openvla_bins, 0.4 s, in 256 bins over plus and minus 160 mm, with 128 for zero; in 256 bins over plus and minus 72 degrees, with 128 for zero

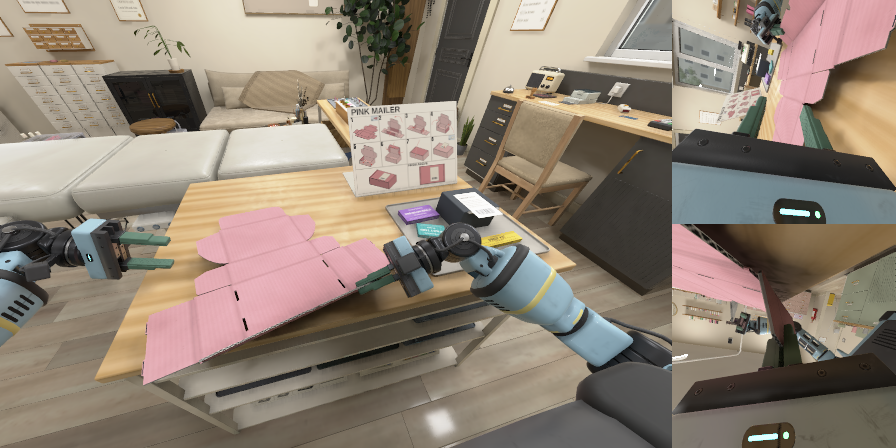R 55 127 454, -91 42 0, 39 84 -37, 3. L -351 59 456, 96 9 27, -22 85 49, 48. Base. Head -14 41. Camera 458, 0 -76 -65

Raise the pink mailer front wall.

131 97 149 92 119 105 1 128 128 128 128 128 128 111 128 128 128 128 128
